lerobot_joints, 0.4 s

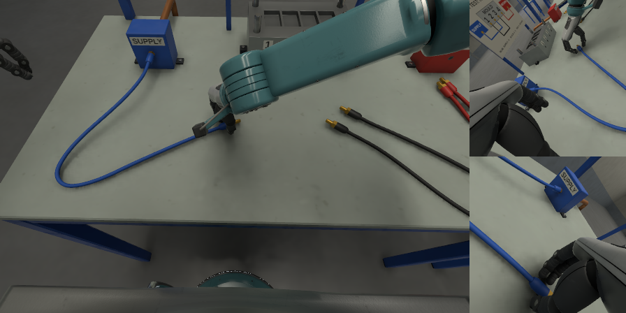R joints 115 9 -117 106 55 -59 87, 502 27 17, 4 -9 -100, 91 42 0, 28, tips 15 25 124, 24 68 126, 6 68 126. L joints 40 69 5 101 98 -96 -31, 450 421 165, 0 0 -100, -65 76 0, 96, tips 15 12 123, 21 -104 125, 4 -107 125. Torso joints 231. Base. Head 1 59. Camera 168 2 419, 51 1 -86, 2 -100 0
{"right_j1.pos": 114.8, "right_j2.pos": 9.3, "right_j3.pos": -117.0, "right_j4.pos": 106.1, "right_j5.pos": 54.6, "right_j6.pos": -59.4, "right_j7.pos": 86.6, "right_grip.pos": 29, "right_thumb_x.pos": 14.9, "right_thumb_y.pos": 25.3, "right_thumb_z.pos": 124.1, "right_index_x.pos": 23.6, "right_index_y.pos": 67.9, "right_index_z.pos": 125.5, "right_middle_x.pos": 6.0, "right_middle_y.pos": 68.2, "right_middle_z.pos": 125.5, "left_j1.pos": 39.8, "left_j2.pos": 69.0, "left_j3.pos": 5.3, "left_j4.pos": 100.8, "left_j5.pos": 97.6, "left_j6.pos": -96.1, "left_j7.pos": -30.8, "left_grip.pos": 100, "left_thumb_x.pos": 15.3, "left_thumb_y.pos": 12.3, "left_thumb_z.pos": 123.0, "left_index_x.pos": 21.3, "left_index_y.pos": -103.7, "left_index_z.pos": 124.9, "left_middle_x.pos": 3.9, "left_middle_y.pos": -106.8, "left_middle_z.pos": 124.7, "t1.pos": 230.8, "forward.pos": 0.0, "left.pos": 0.0, "turn_left.pos": 0.0, "pan.pos": 1.1, "tilt.pos": 59.0}

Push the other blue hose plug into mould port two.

{"right_j1.pos": 114.2, "right_j2.pos": 9.2, "right_j3.pos": -117.3, "right_j4.pos": 106.0, "right_j5.pos": 53.8, "right_j6.pos": -59.2, "right_j7.pos": 86.9, "right_grip.pos": 22, "right_thumb_x.pos": 14.9, "right_thumb_y.pos": 29.3, "right_thumb_z.pos": 124.1, "right_index_x.pos": 23.5, "right_index_y.pos": 64.3, "right_index_z.pos": 125.3, "right_middle_x.pos": 6.0, "right_middle_y.pos": 64.2, "right_middle_z.pos": 125.5, "left_j1.pos": 39.7, "left_j2.pos": 68.9, "left_j3.pos": 5.2, "left_j4.pos": 100.8, "left_j5.pos": 97.5, "left_j6.pos": -96.1, "left_j7.pos": -30.9, "left_grip.pos": 100, "left_thumb_x.pos": 15.2, "left_thumb_y.pos": 12.0, "left_thumb_z.pos": 123.1, "left_index_x.pos": 21.4, "left_index_y.pos": -105.5, "left_index_z.pos": 124.3, "left_middle_x.pos": 3.8, "left_middle_y.pos": -106.6, "left_middle_z.pos": 124.7, "t1.pos": 231.3, "forward.pos": 0.1, "left.pos": 0.1, "turn_left.pos": 0.0, "pan.pos": 1.1, "tilt.pos": 59.0}
